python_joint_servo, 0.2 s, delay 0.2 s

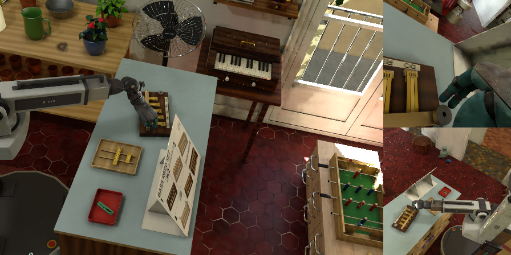R joints -18 83 75 -34 -64 65, 674 108 71, -1 0 -100, 80 -60 -1, 34, tips 15 23 121, 24 71 123, 6 72 122, -8 29 70, -18 31 62. Torso joints 692. Base. Camera 529 -1177 1584, 17 63 -75, 98 -10 14
arm.servo_j([-0.321, 1.442, 0.075, -0.591, -1.118, 1.134])
arm.gripper.move(0.034)
arm.move_thumb(0.015, 0.023, 0.121)
arm.move_index(0.024, 0.071, 0.123)
arm.move_middle(0.006, 0.072, 0.122)
arm.move_ring(-0.008, 0.029, 0.070)
arm.move_little(-0.018, 0.031, 0.062)
torso.move(0.692)
base.move(0.000, 0.000, 0.000)

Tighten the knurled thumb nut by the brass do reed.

arm.servo_j([-0.157, 1.435, 0.043, 0.026, -0.792, -0.060])
arm.gripper.move(0.033)
arm.move_thumb(0.015, 0.023, 0.122)
arm.move_index(0.024, 0.072, 0.122)
arm.move_ring(-0.008, 0.031, 0.076)
arm.move_little(-0.018, 0.031, 0.069)
